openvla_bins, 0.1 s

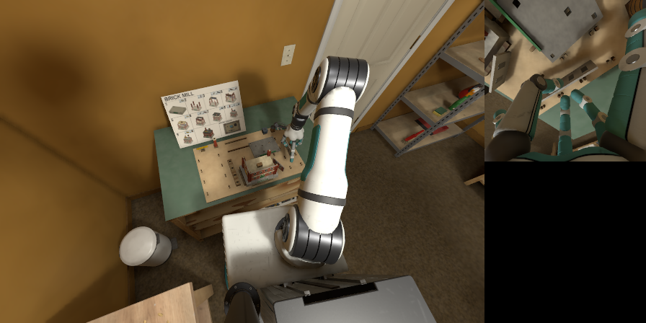R 267 -99 1044, 0 51 86, 97 -21 13, 20, tips 0 -18 147, 113 -36 129, 11 15 147, -11 15 147, -113 -37 129. Base. Camera 920, 0 -51 -86

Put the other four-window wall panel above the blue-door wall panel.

128 130 131 128 128 128 33 128 128 128 128 128 128 128 128 128 128 128 128 128 128 128 128 128 128
